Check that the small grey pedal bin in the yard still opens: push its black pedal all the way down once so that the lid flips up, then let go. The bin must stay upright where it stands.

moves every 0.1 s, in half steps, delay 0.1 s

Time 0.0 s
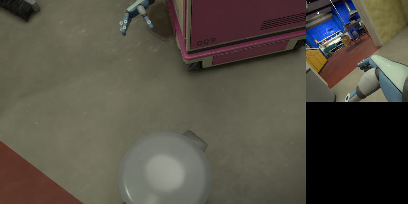C565 R467732428514527405401498485081t513490603i518589604m503590605r489590602l476588586e450628502

hold
R496502491502500500500
R493506474506500499500
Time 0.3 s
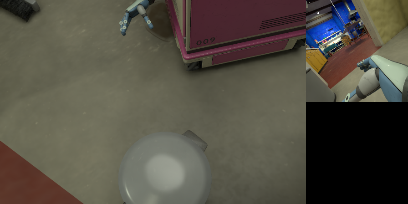C565 R466732428514528405401498485081t513490603i518589604m503590605r489590602l476588586e449628502

R493510450512502500500
R491514429516502501500
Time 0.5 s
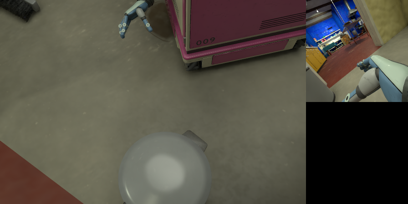C565 R465733424514531406401499485081t513490603i518589604m503590605r489590602l476588586e448628500

R490518413520502502500
R491522403522502500500
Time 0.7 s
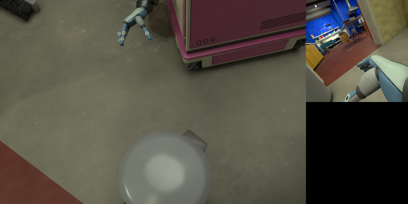C565 R464735416513537408401500486081t513490603i518589604m503590605r489590602l476588586e446628496

R496524398522502500500
R503524397520502500500
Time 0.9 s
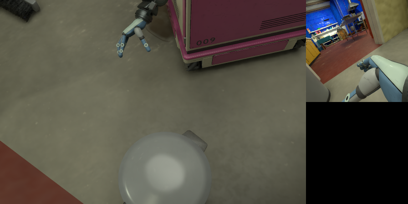C565 R463738405513545411401501486081t513490603i518589604m503590605r489590602l476588586e443629488

R513524397520502500500
R521526398520502502500e492530409
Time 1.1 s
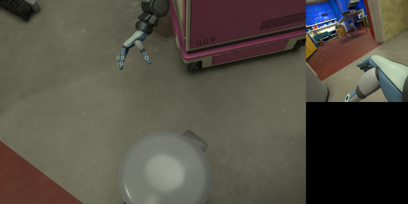C565 R464741394512551415401502487081t513490603i518589604m503590605r489590602l476588586e441631479

R532526402520502502500e498536410
R544526406518502501500
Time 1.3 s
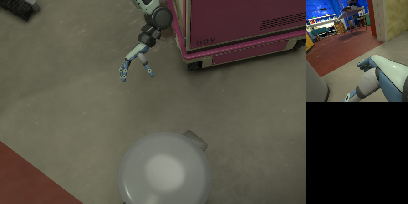C565 R467744383511558419401503488081t513490603i518589604m503590605r489590602l476588586e440634469

R554528414516502501500
R563528420516502501500
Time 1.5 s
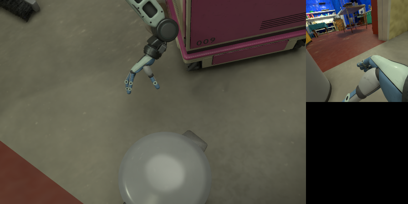C565 R472747373511563423401503489081t513490603i518589604m503590605r489590602l476588586e441638459

R570526427516502499500
R577526433514502499500e528538391
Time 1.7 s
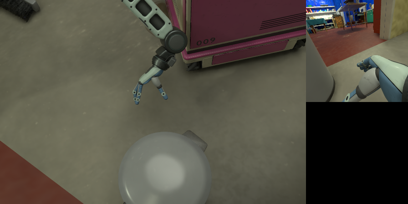C565 R479751365510567427401504490081t513490603i518589604m503590605r489590602l476588586e442643449

R584528440514500501500e535522356
R589528445514500503500e545510331
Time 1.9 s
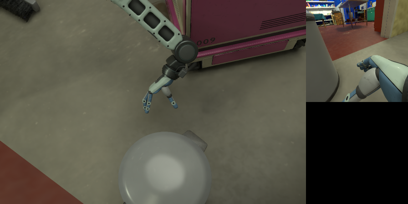C565 R488754358510571431401505490081t513490603i518589604m503590605r489590602l476588586e445647438

R589528449512502502500e560506330
R592528452510502500500e575504335
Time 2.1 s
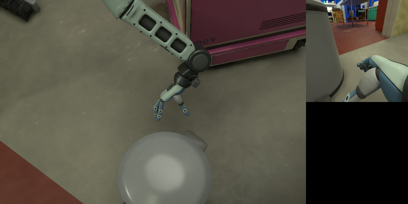C565 R497757352510575434401505491081t513490603i518589604m503590605r489590602l476588586e450648420

R591530458510500500500e587504347
R595534458510500500500e602504354
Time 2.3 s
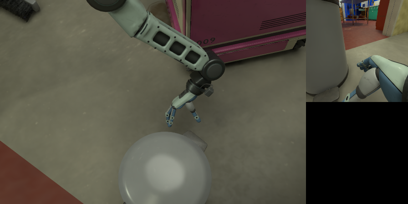C565 R507761347510577437401505491081t513490603i518589604m503590605r489590602l476588586e457649402

R586534461508502499500e605504373
R574530463506502501500e600502396
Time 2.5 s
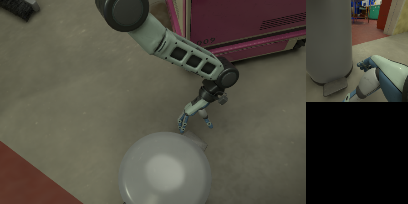C565 R517765343509580440401506492081t513490603i518589604m503590605r489590602l476588586e468649386

R559526468504500501500e588502421
R546524472504500501500e574500438
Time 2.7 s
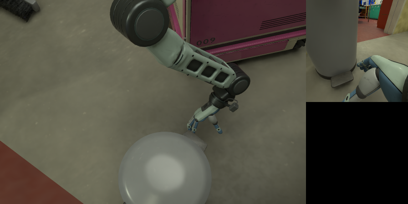C565 R525768339509581442400505492081t513490603i518589604m503590605r489590602l476588586e479649374

R530518479e557498458
R521514484502500500500e542498469
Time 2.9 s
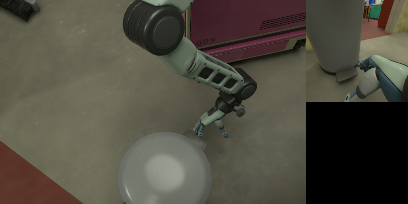C565 R529771337509581443400505493081t513490603i518589604m503590605r489590602l476588586e488649367

R512508492e523498484
R505502497
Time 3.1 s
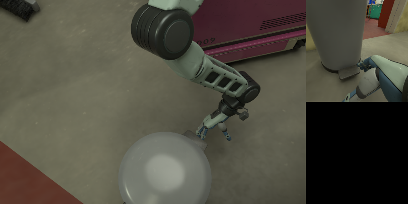C565 R531772335509582443400506493081t513490603i518589604m503590605r489590602l476588586e493649364

hold
hold
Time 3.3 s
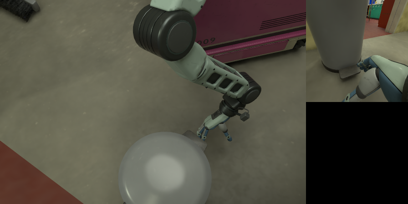C565 R531773335509582443400505493081t513490603i518589604m503590605r489590602l476588586e494649363

R498502491
R493508480
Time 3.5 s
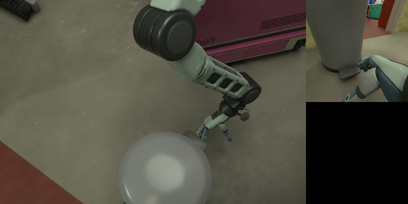C565 R531773335509582443400505493081t513490603i518589604m503590605r489590602l476588586e494649363

R491514472
R488518465
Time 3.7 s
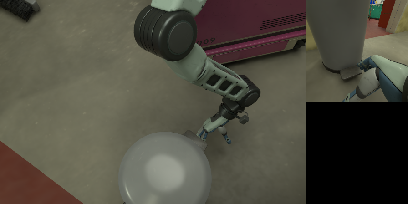C565 R530774332509582443400506493081t513490603i518589604m503590605r489590602l476588586e494649363

R486522463e523500488
R486524463e535498478
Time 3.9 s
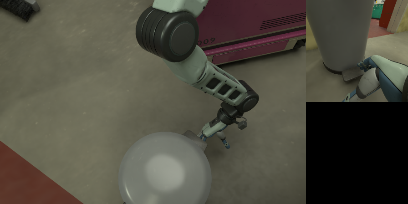C565 R529777328509582443400505493081t513490603i518589604m503590605r489590602l476588586e495650363

R489524470e531504485
R492526478
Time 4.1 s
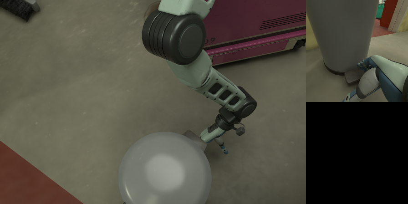C565 R528779325509582443400505493081t513490603i518589604m503590605r489590602l476588586e499649360

R496526487
R497526493
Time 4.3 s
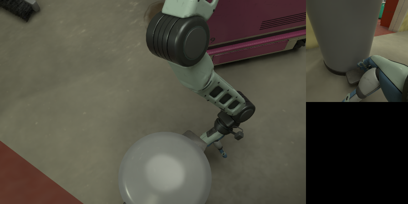C565 R527782322509582443400505493081t513490603i518589604m503590605r489590602l476588586e501651360

R498526498e518520503
R500524500e525516498
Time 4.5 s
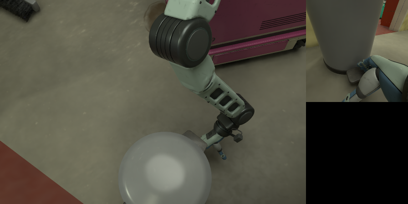C565 R527786322509582443400506493081t513490603i518589604m503590605r489590602l476588586e503653360

R500526500e527516495
R500530500e529520499
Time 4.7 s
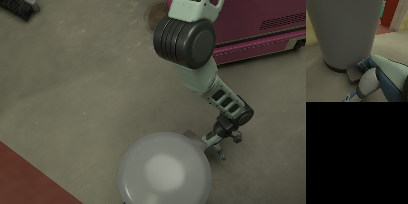C565 R527788322508582443400505493081t513490603i518589604m504590605r493592601l476588586e505655360

R502536500r496498501e523526506
R502540500r494496502
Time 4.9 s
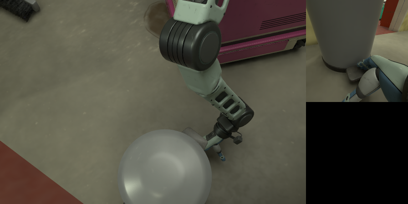C565 R526790322506582443400503493081t513490603i518589604m505591605r496594600l476588586e508656359

R502540500r493494503
R502536500m497498501r492494504
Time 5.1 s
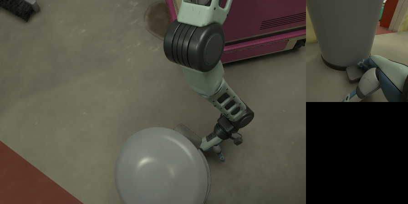C565 R526793322505582444400502493081t513490603i518589604m506591604r497594600l476588586e511658359

R502528502r491493504
Rm496497501r490492504
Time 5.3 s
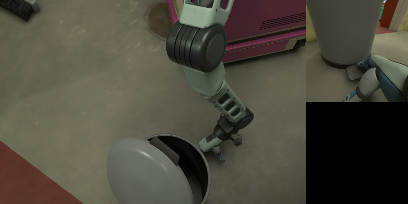C565 R526795322505582443400502493081t513490603i518589604m506591605r496594600l476588586e512660360

Rr490491503
Rm496498501r489490503
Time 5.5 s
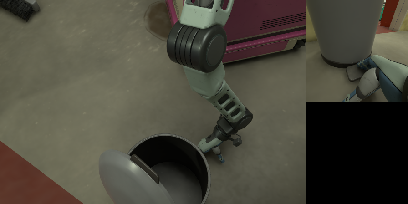C565 R526796322506582443400502493081t513490603i518589604m505590605r496594601l476588586e512661361

Rm496498501r489489503
R504506503m496498501r489489504
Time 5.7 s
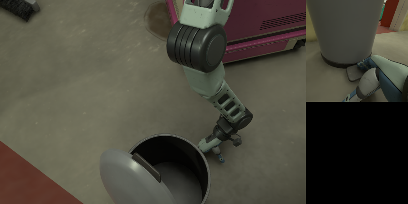C565 R526795322506582443400502492081t513490603i518589604m505590605r495593601l476588586e512661361

R504498503r489488504
R502486502m498499500
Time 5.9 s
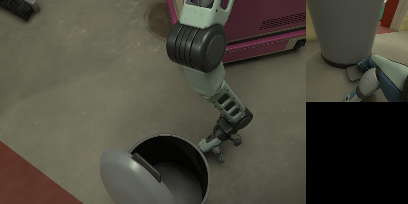C565 R526795322506582443400502492081t513489603i518589604m503589606r492592601l476588586e512661361

R502476502m501501499r490489503
R502468500r494493501
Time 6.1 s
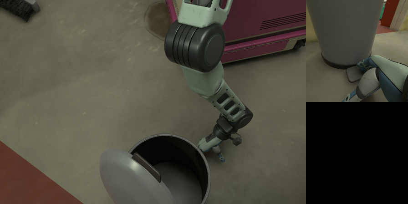C565 R526793322507582444400504492081t513490603i518589604m501588606r485585604l476588586e511659360

R502460500r496498500
R503452505
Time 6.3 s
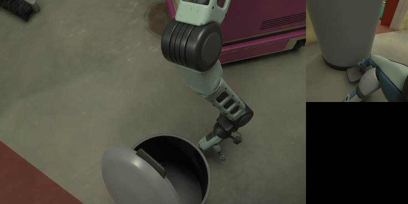C565 R527789322508582443400505493081t513489603i518589604m503589605r483582604l474587586e509656359

R508446514r499502499
R512436523r501505499
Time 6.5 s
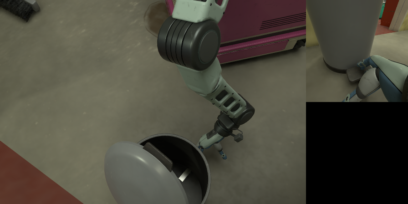C565 R527784323509582443400505493081t513489603i518589604m503590605r483582604l474587586e508652357

R520428536r504507498
R526426549r504507498
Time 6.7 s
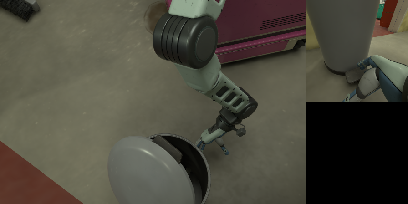C565 R529777326509582443400505493081t513489603i518589604m503590605r484584604l474588586e505647355

R528430556e481462492
R525440553r502502499e484474497
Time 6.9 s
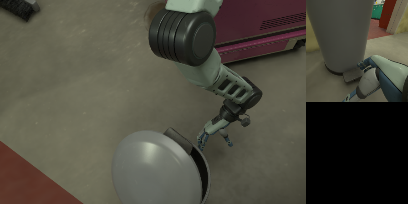C565 R532769332509582443400506493081t513489603i518589604m503590605r487589602l476588586e504641354

R521456542r502501500
R515472529
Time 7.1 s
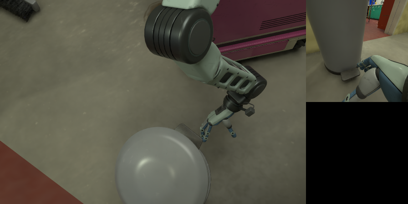C565 R534763337509582443400506492081t513489603i518589604m503590605r488590602l476588586e502638353

hold
R502496502
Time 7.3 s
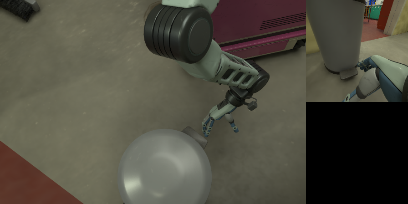C565 R536761340509582443400506493081t513489603i518589604m503590605r489590602l476588586e502637353

hold
hold
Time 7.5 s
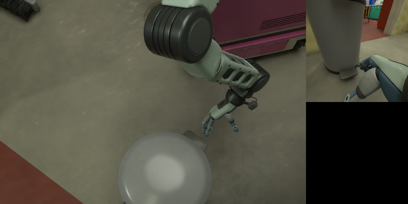C565 R536761340509582443400505493081t513489603i518589604m503590605r489590602l476588586e502636353

hold
hold
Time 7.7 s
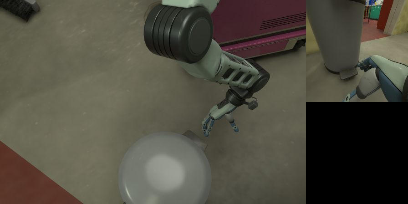C565 R536761339509582443400505493081t513489603i518589604m503590605r489590602l476588586e502636353

hold
hold
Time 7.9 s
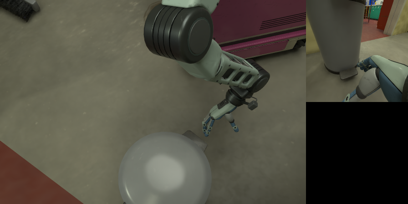C565 R536761339509582443400505493081t513489603i518589604m503590605r489590602l476588586e502636353

hold
hold
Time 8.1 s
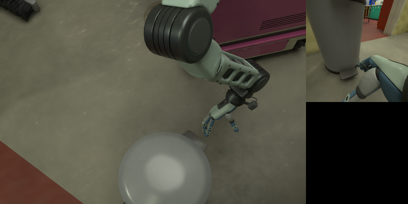C565 R536761339509582443400505493081t513489603i518589604m503590605r489590602l476588586e502636353

done
